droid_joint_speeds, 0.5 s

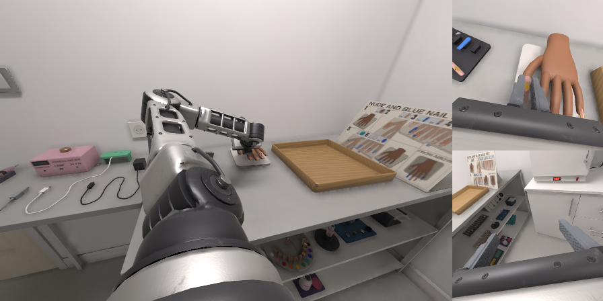R joints -4 60 47 135 -85 75 0, 379 -301 242, 76 49 -42, 55 -84 0, 110. L joints 50 113 -69 110 -134 74 102, 258 690 86, 4 76 -64, 100 -5 0, 13. Torso joints 313. Base. Head 78 27. Camera 59 90 396, 19 87 -45, 98 -21 0

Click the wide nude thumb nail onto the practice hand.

[0.00, 0.00, 0.00, 0.00, 0.00, 0.00, 0.00, 0.00, -0.03, -0.03, -0.07, -0.03, -0.05, -0.06, 0.06, 0.97, 0.000, 0.000, 0.000, 0.000, 0.00, 0.00]
